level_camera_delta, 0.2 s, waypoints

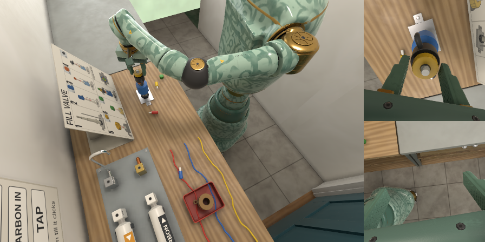R -29 431 982, -39 90 -19, -50 -4 86, 110. L -187 547 531, -1 100 0, -99 -1 10, 45. Base. Camera 725, 0 88 47, 100 -1 0

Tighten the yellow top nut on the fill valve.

R500500500 L500499500501444499500 B500500500
